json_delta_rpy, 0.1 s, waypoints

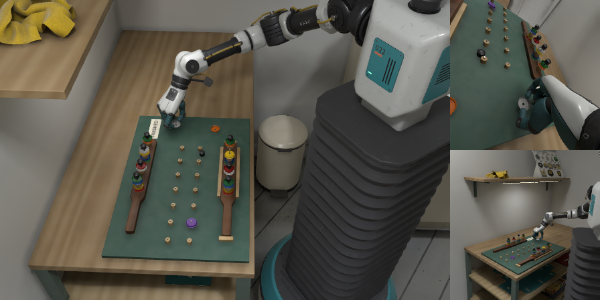R 380 -532 26, 0 0 -100, 91 41 0, 14, tips 17 26 107, 18 66 108, 7 44 68, -10 40 60, -21 39 54. Base. Camera 837 522 1048, -37 -60 -71, -85 53 0

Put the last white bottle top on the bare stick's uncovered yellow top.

{"arm": {"position": {"x": -18.8, "y": 69.6, "z": 25.2}, "rotation": {"roll": 0.3, "pitch": -0.3, "yaw": 0.5}, "grip": 0.00, "thumb": {"thumb_x": -0.2, "thumb_y": 2.8, "thumb_z": -1.6}, "index": {"index_x": 0.8, "index_y": -5.2, "index_z": -1.9}, "middle": {"middle_x": 0.0, "middle_y": 0.0, "middle_z": -2.4}, "ring": {"ring_x": 0.0, "ring_y": 1.1, "ring_z": -2.4}, "little": {"little_x": 0.3, "little_y": 1.0, "little_z": -1.5}}}
